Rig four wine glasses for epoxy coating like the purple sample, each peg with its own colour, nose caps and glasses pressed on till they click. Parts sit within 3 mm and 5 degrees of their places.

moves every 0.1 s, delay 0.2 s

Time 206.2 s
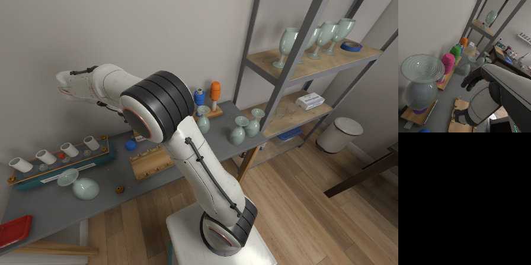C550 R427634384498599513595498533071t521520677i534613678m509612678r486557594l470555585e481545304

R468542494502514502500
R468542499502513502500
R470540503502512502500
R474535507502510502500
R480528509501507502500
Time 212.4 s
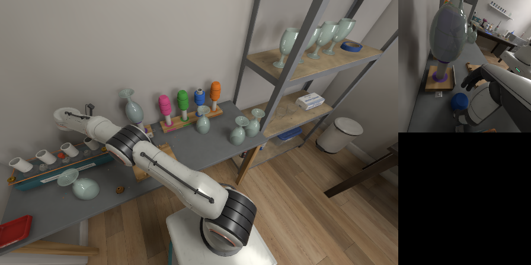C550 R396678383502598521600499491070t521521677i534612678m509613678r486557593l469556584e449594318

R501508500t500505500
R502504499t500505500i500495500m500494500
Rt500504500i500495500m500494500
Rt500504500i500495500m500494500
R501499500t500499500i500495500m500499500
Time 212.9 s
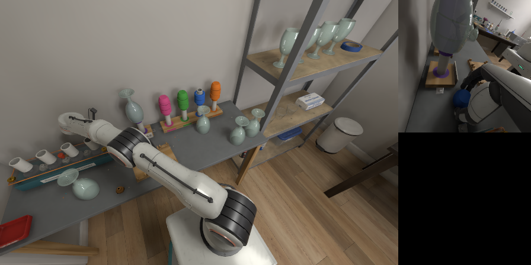C550 R396683383502598521600500491058t522527677i534606678m509605678r486557594l470556585e448597318

Ri500495500
Rt500502499i499500500m500498499
Rt501521496i499493498m499490497r500500498l500500498
R501498499t503538490i498485496m499482494r500500496l500500496
R501493499t504548485i498477494m499477492r500500496l501500496
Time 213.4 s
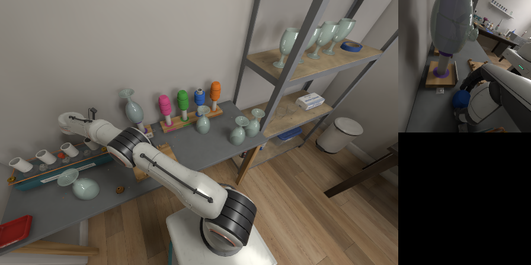C550 R396683384502598521600500491055t521526677i534602678m509603678r486557594l470556585e448597318

R501487499m499476491r500500496l501501496
R502480500i497477494r500500496l501501496
R501475500r500500496
R501476500r499501496l500501497
R502484499r499501496l500501497
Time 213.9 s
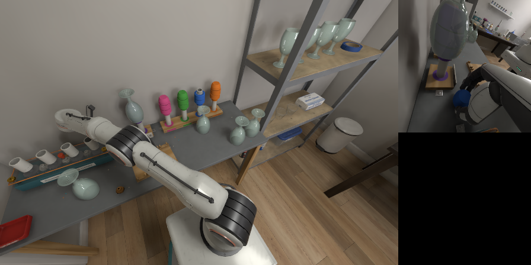C550 R396677384502598521600500491050t521530676i534600678m508602678r486557587l470557578e449594318

R502492499
Rr500501496l500501497
R501499499
hold
R502498500r500502499l500501499
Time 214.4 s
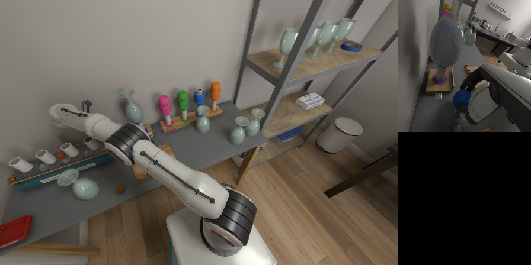C550 R396671383502598521600500491050t521530676i534600678m508602678r486558582l469558574e449591317

R505495498500499500500
R510489495500498500500
R516481492500496500500r499502499
R523475492500494500500
R532470495500492500500
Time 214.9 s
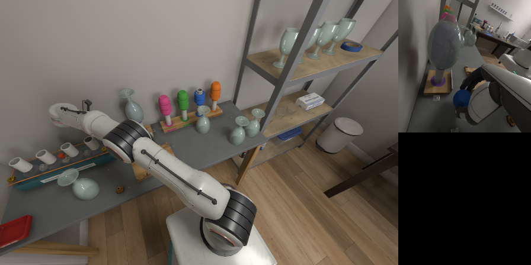C550 R398668382502598521600500494050t521530676i534600678m508602678r486560580l469559573e451586316

R539468499500491500500
R544468504500489500500
R545469508500488499500
R546471512500488499500
R545473515500488499500
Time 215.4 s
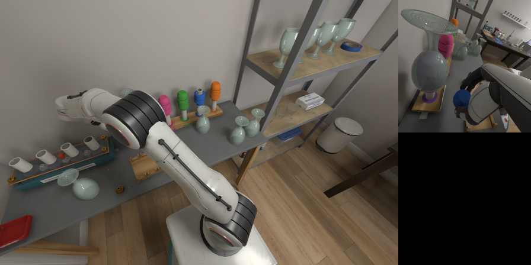C550 R417653382496598521599501512050t521530676i534600678m508602678r486561579l469559573e467558309

R546474518500488498500
R545476519500487498500
R545478522500487499500
R546478524500487499500
R545479525501486499500
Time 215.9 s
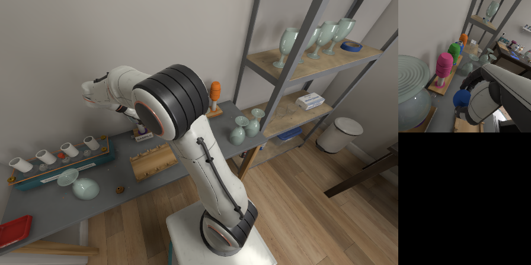C550 R441640391492598519593501537050t521530676i534600678m508602678r486561579l469559573e489541302

R544480526501486499500
R544481528501487499500
R544481530501487500500
R542483531501487500500
R542483533502486499500
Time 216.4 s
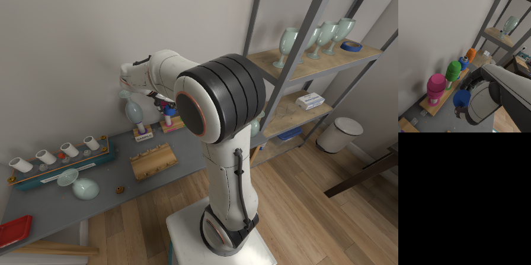C550 R464630405487598516580501560050t521530676i534600678m508602678r486561579l469559573e507533294

R541485534502487499500
R540486535501488499500
R538487538501488500500
R537488540502488500500t504545486i497481495m500474491
R534490542502489500500
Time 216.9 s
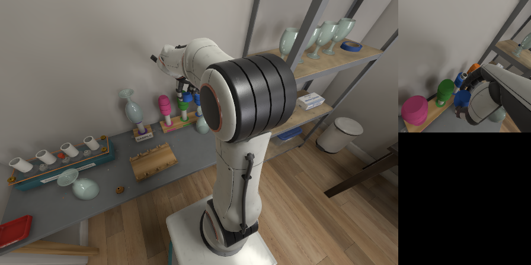C550 R486622422484598511562501578048t521530676i534597677m508602678r485561579l469559573e515532293

R530493543502490500500
R522496541502492499500
R514499535502494499500
R507500526502496500500
R503501517501497500500
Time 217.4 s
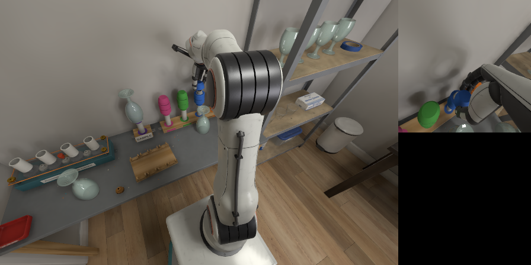C550 R500619444482598508546501589048t521531676i534597677m507603678r485561579l469559573e517535305

R502500509
hold
R500499500
hold
R500499499501500500500
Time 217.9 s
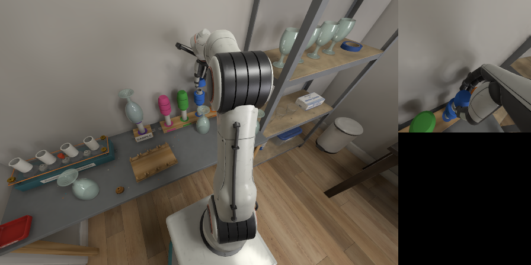C550 R502620450481598508542501591048t521531676i534597677m507603678r485561579l469559573e517538313

R500499499
R500500499502500501500
R500504497504501503500
R500505496505500505500
R499505496506500505500
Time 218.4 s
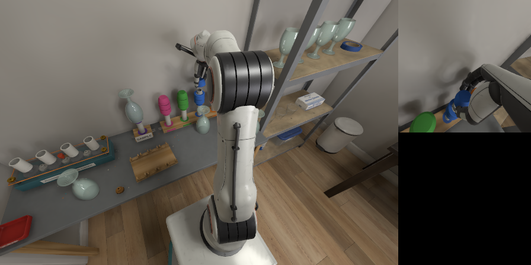C550 R501620451480597510542499591048t521531676i534597677m507603678r485561579l469559573e517538312

R500508497505500504500
R500512497
R501513499
R500511499
R500509499
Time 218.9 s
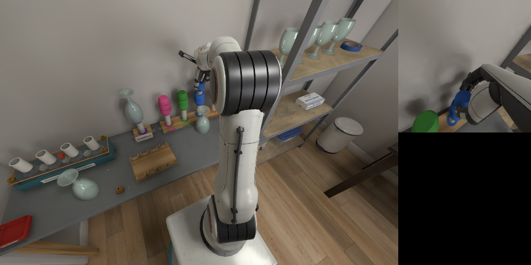C550 R501625450474595518542495590048t521531676i534597677m507603678r485561579l469559573e518536309

R500508499m501473490
R501509499
R501509498
R501507499
R501507498
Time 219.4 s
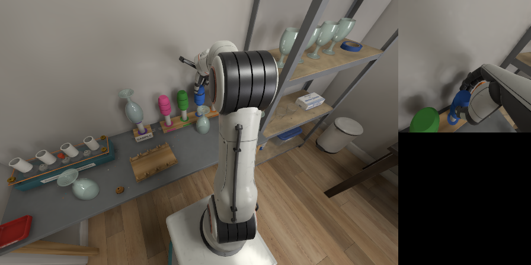C550 R501631450474595517542495590047t521531676i534596677m509603678r485561579l469559573e518537310

R501510498
R500510498
R500512498
R501513497
R501514497t504545485m499475491
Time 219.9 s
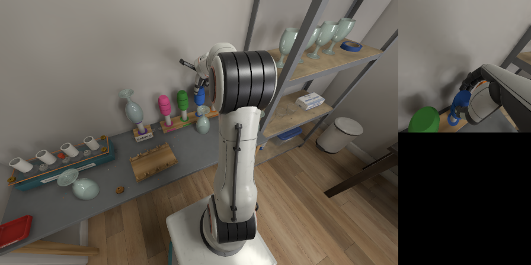C550 R500633451474595519542494590047t521531676i534595677m509603678r485561579l469559573e518538311

hold
R500511497
R500507496
R500502497
R501496497
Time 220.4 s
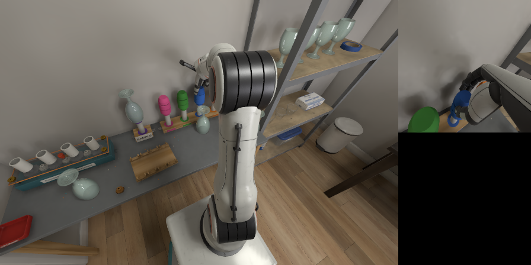C550 R500633451474594520542493590047t521531676i534595677m509603678r485561579l469559573e518537311

R500491497
R500487498
R500489498
hold
hold
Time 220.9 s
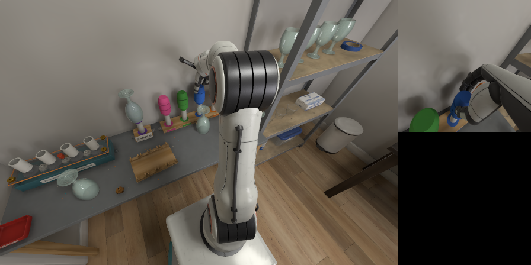C550 R501630450474595519542493590047t520531676i534595677m509603678r485561579l469559573e518537310

hold
R500502498
R501505498t505535490i498487497m499481494
R501507497t501512498i499496499m500493498
R500507497t500499500i500501500m500501500
R500505498t500499500
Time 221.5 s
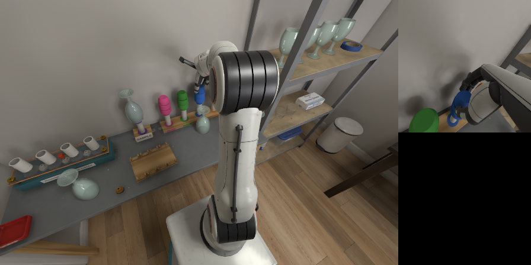C550 R501631450474595519542493590048t520530676i534595677m509603678r485561579l469559573e518537310

Rt500499500i500502500m500502500
Rt500499500i500502500m500502500
Rt500495500i500507501m500505500r500499502l500499502
Rt501490500i499515501m500510500r500500505l500500504
R500498498t501492500i499514501m500508499r500498505l500498505
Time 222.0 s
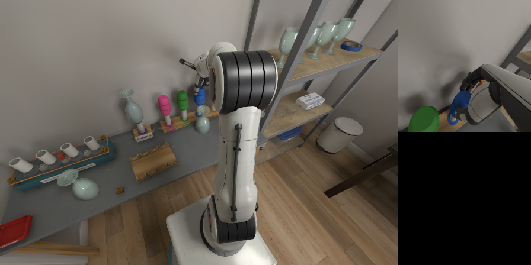C550 R501633450474595518542495590054t520527677i535598677m509606679r485561580l469559573e518537311

R500492499t501496500i499508500m500503499r500497509l502497508
R500486499t501500500i500502500
R502479497t501501500m500498500r500501505l501500504
R505477495500499499500t501498500i500503500m500501500r500500503l500500503
R513481487499497498500t500493500i500508500m500507500r500500503
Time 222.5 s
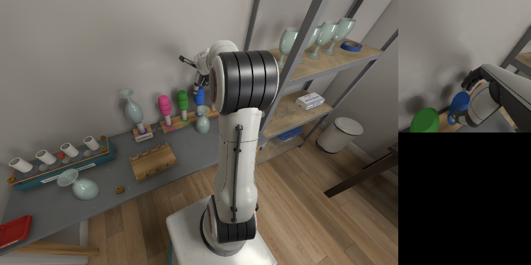C550 R501629450474595517542495590073t521519677i534612678m509614678r486557590l470556582e518537310

R522488479499495497500r500499502
R529493472499494496500r500499502
R533496469498492496500
R534499468498491495500
R533501469498491495500
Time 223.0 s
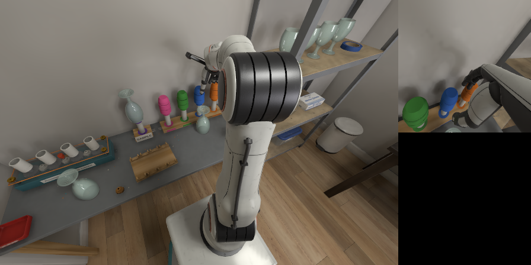C550 R511622440478596514535494594086t521513677i534620678m509620678r486557594l469556584e521533300

R532501470498492495500
R531502471498492495500
R531503470498491494500
R531504470498491494500
R531505470497491494500
